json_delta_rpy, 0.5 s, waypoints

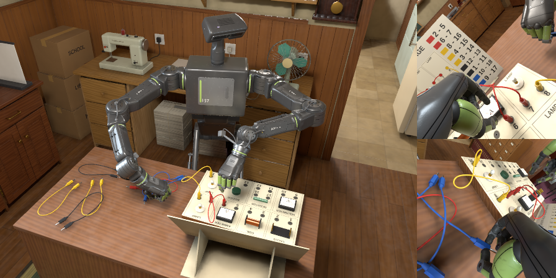R 529 -197 823, 0 0 -100, -20 98 0, 1, tips 18 35 106, 19 57 107, 7 44 64, -9 40 58, -21 40 52. L 523 67 913, 5 -3 -100, -86 51 -6, 12, tips 15 -28 125, 15 -66 126, 6 -44 74, -10 -40 66, -21 -39 60. Base. Camera 1494 65 1827, -81 -6 -58, -8 100 1

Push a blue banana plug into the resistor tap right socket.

{"right": {"position": {"x": -9.5, "y": -10.1, "z": 62.4}, "rotation": {"roll": 2.9, "pitch": 2.1, "yaw": -6.7}, "grip": 0.00, "thumb": {"thumb_x": 1.6, "thumb_y": 10.6, "thumb_z": -5.7}, "index": {"index_x": 2.1, "index_y": -9.5, "index_z": -5.1}, "middle": {"middle_x": 0.0, "middle_y": 1.0, "middle_z": -1.5}, "ring": {"ring_x": -0.8, "ring_y": 1.3, "ring_z": -1.3}, "little": {"little_x": -0.3, "little_y": 1.6, "little_z": -1.5}}, "left": {"position": {"x": 0.1, "y": -0.3, "z": -0.2}, "thumb": {"thumb_x": 0.1, "thumb_y": 0.3, "thumb_z": 0.3}, "index": {"index_x": -0.3, "index_y": 0.2, "index_z": 0.1}, "middle": {"middle_x": 0.3, "middle_y": -0.1, "middle_z": 0.2}, "ring": {"ring_x": -0.1, "ring_y": -0.1, "ring_z": -0.7}, "little": {"little_x": 0.3, "little_y": 0.0, "little_z": 0.1}}, "base": {"forward": -0.2, "left": -0.4, "turn_left": 0.0}}
